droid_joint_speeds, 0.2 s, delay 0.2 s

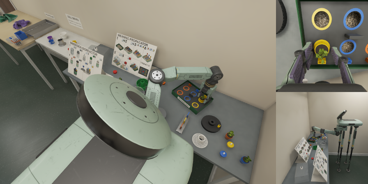R joints -29 106 95 85 73 87 -35, 784 -133 864, 0 0 -100, 33 95 1, 49. Torso joints 605. Base. Camera 17 -138 1736, 49 39 -78, 57 -82 -5

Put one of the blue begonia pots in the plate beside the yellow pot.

[-0.32, 0.21, -0.23, 0.08, -0.19, 0.21, 0.17, 0.53, 0.000, 0.000, 0.000, 0.00]
